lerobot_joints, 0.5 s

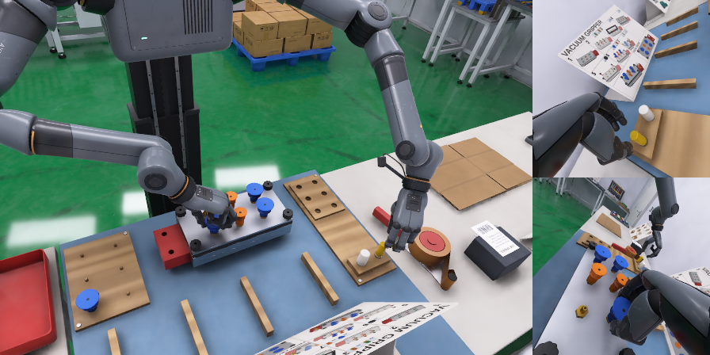R joints 24 51 -71 118 36 -37 5, 394 -21 120, 2 5 -100, 35 93 6, 28, tips 16 23 123, 25 67 124, 6 68 124, -14 43 56. L joints 47 64 -73 69 118 -29 -50, 605 376 108, 0 0 -100, -76 65 0, 30, tips 17 -24 124, 26 -70 125, 6 -70 124, -13 -40 67. Torso joints 858. Base. Camera 937 -230 821, -62 39 -68, 46 88 9
{"right_j1.pos": 24.4, "right_j2.pos": 50.9, "right_j3.pos": -70.6, "right_j4.pos": 117.9, "right_j5.pos": 36.1, "right_j6.pos": -36.5, "right_j7.pos": 4.6, "right_grip.pos": 29, "right_thumb_x.pos": 16.0, "right_thumb_y.pos": 22.8, "right_thumb_z.pos": 122.7, "right_index_x.pos": 25.4, "right_index_y.pos": 67.3, "right_index_z.pos": 123.9, "right_middle_x.pos": 5.6, "right_middle_y.pos": 67.6, "right_middle_z.pos": 123.7, "right_ring_x.pos": -13.6, "right_ring_y.pos": 43.4, "right_ring_z.pos": 56.1, "left_j1.pos": 46.6, "left_j2.pos": 63.6, "left_j3.pos": -73.3, "left_j4.pos": 68.9, "left_j5.pos": 117.9, "left_j6.pos": -29.5, "left_j7.pos": -49.7, "left_grip.pos": 31, "left_thumb_x.pos": 17.0, "left_thumb_y.pos": -23.9, "left_thumb_z.pos": 123.6, "left_index_x.pos": 25.6, "left_index_y.pos": -70.4, "left_index_z.pos": 125.0, "left_middle_x.pos": 5.6, "left_middle_y.pos": -69.8, "left_middle_z.pos": 124.4, "left_ring_x.pos": -13.1, "left_ring_y.pos": -40.2, "left_ring_z.pos": 66.5, "t1.pos": 858.2, "forward.pos": 0.0, "left.pos": 0.0, "turn_left.pos": 0.0}

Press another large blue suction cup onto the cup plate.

{"right_j1.pos": 24.3, "right_j2.pos": 51.7, "right_j3.pos": -70.3, "right_j4.pos": 119.4, "right_j5.pos": 36.1, "right_j6.pos": -37.2, "right_j7.pos": 5.1, "right_grip.pos": 15, "right_thumb_x.pos": 17.5, "right_thumb_y.pos": 34.9, "right_thumb_z.pos": 119.4, "right_index_x.pos": 24.9, "right_index_y.pos": 61.4, "right_index_z.pos": 122.8, "right_middle_x.pos": 5.6, "right_middle_y.pos": 61.3, "right_middle_z.pos": 122.3, "right_ring_x.pos": -13.4, "right_ring_y.pos": 43.5, "right_ring_z.pos": 56.1, "left_j1.pos": 46.6, "left_j2.pos": 63.9, "left_j3.pos": -73.4, "left_j4.pos": 69.5, "left_j5.pos": 117.8, "left_j6.pos": -29.3, "left_j7.pos": -49.5, "left_grip.pos": 31, "left_thumb_x.pos": 17.1, "left_thumb_y.pos": -23.8, "left_thumb_z.pos": 123.1, "left_index_x.pos": 25.5, "left_index_y.pos": -70.3, "left_index_z.pos": 125.0, "left_middle_x.pos": 5.6, "left_middle_y.pos": -70.0, "left_middle_z.pos": 124.4, "left_ring_x.pos": -13.1, "left_ring_y.pos": -40.2, "left_ring_z.pos": 66.6, "t1.pos": 858.4, "forward.pos": 0.1, "left.pos": 0.0, "turn_left.pos": 0.0}
